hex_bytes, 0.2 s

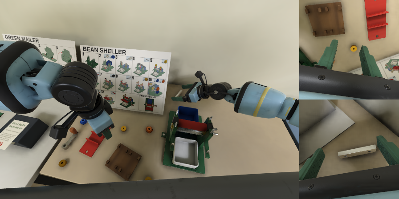R 162 499 461, -64 59 49, 62 1 79, 101. L -151 384 185, -2 100 0, -67 -2 74, 43. Base. Head -3 50. Camera 1346, 0 77 64, 100 0 0

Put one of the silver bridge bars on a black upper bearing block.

72D81289E8008008001428008008008008008009B6800800800800800
